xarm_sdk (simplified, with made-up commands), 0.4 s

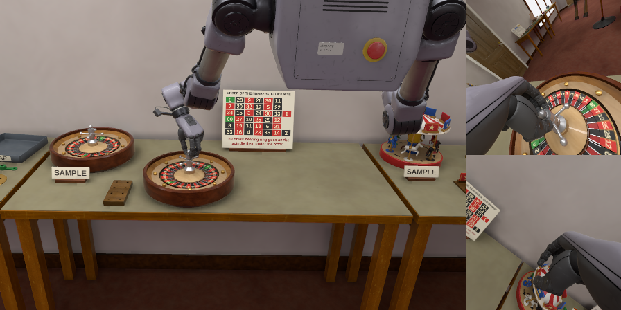R 533 -330 439, 15 -14 -98, 99 -3 16, 10, tips 15 29 124, 22 64 126, 5 44 74, -11 40 66, -27 38 59. L 449 365 131, 0 0 -100, 72 69 0, 16, tips 15 -30 124, 22 -63 125, 5 -61 125, -12 -42 56, -28 -40 51. Base. Camera -889 249 764, 90 -3 -43, -2 -100 3
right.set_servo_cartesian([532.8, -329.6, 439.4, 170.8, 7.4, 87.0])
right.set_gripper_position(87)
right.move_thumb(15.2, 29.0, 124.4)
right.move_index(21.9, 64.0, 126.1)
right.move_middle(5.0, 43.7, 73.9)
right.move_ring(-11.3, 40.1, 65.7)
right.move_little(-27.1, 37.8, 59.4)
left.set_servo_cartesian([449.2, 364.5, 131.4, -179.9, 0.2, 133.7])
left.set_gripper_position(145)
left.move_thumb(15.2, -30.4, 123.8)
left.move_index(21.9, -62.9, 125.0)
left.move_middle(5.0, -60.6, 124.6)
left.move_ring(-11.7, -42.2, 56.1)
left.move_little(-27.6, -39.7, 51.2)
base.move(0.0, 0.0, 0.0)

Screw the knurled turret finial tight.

right.set_servo_cartesian([532.3, -329.4, 439.0, 170.9, 7.4, 87.0])
left.set_servo_cartesian([447.8, 365.5, 131.4, -180.1, 0.1, 134.0])
left.set_gripper_position(181)
left.move_thumb(14.9, -27.7, 123.1)
left.move_index(22.0, -65.2, 125.2)
left.move_middle(5.0, -62.9, 124.9)
left.move_ring(-11.7, -41.4, 56.1)
left.move_little(-27.4, -39.8, 51.1)
base.move(0.1, 0.2, 0.0)
